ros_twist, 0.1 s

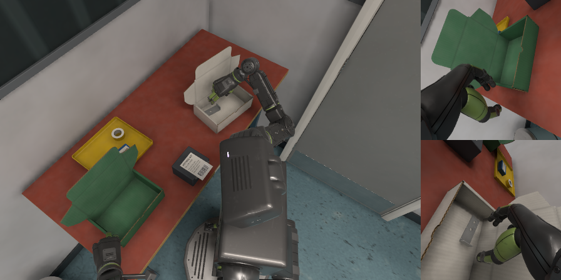R 159 -593 985, 22 -24 -95, 77 64 2, 69, tips 15 5 125, 24 90 126, 7 87 126, -10 41 66, -21 39 59. L 430 132 1032, 36 -2 -93, -30 95 -14, 38, tips 15 -21 124, 24 -73 125, 6 -73 125, -10 -40 66, -22 -39 60. Base. Camera 124 225 1969, 4 -51 -86, -99 -13 3

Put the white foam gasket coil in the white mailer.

right_twist: {linear: {x: 0.012, y: 0.223, z: 0.017}, angular: {x: 0.16, y: 0.07, z: -0.15}}
right_gripper: {position: 0.088}
right_thumb: {thumb_x: 0.000, thumb_y: 0.000, thumb_z: 0.000}
right_index: {index_x: -0.009, index_y: 0.008, index_z: -0.004}
right_middle: {middle_x: 0.000, middle_y: 0.000, middle_z: 0.000}
right_ring: {ring_x: 0.000, ring_y: 0.000, ring_z: 0.000}
right_little: {little_x: 0.000, little_y: 0.000, little_z: 0.000}
left_twist: {linear: {x: 0.000, y: 0.000, z: 0.000}, angular: {x: 0.00, y: 0.00, z: 0.00}}
left_gripper: {position: 0.038}
left_thumb: {thumb_x: 0.000, thumb_y: 0.000, thumb_z: 0.000}
left_index: {index_x: 0.000, index_y: 0.000, index_z: 0.000}
left_middle: {middle_x: 0.000, middle_y: 0.000, middle_z: 0.000}
left_ring: {ring_x: 0.000, ring_y: 0.000, ring_z: 0.000}
left_little: {little_x: 0.000, little_y: 0.000, little_z: 0.000}
cmd_vel: {linear: {x: 0.000, y: 0.000}, angular: {z: 0.00}}
